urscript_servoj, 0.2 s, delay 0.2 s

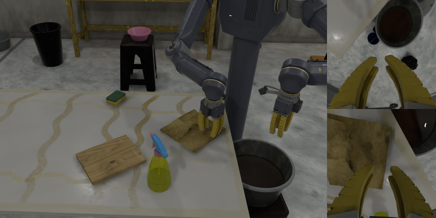R joints 56 -6 -71 68 90 -118 -67, 569 144 53, -1 0 -100, 12 99 0, 41. L joints 58 60 -59 103 116 -119 -12, 550 420 188, 0 0 -100, -100 0 0, 21. Camera 1504 650 902, -63 -52 -57, -64 77 0
servoj([0.9771, -0.1071, -1.2355, 1.1873, 1.5712, -2.0566, -1.1769]) # right
rq_move(160) # right
servoj([1.0207, 1.0390, -1.0342, 1.7892, 2.0198, -2.0717, -0.2080]) # left
rq_move(207) # left

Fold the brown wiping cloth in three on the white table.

servoj([0.9472, -0.1140, -1.2390, 1.1433, 1.5070, -1.9936, -1.2381]) # right
rq_move(162) # right
servoj([1.0217, 1.0383, -1.0352, 1.7892, 2.0203, -2.0729, -0.2069]) # left
rq_move(210) # left
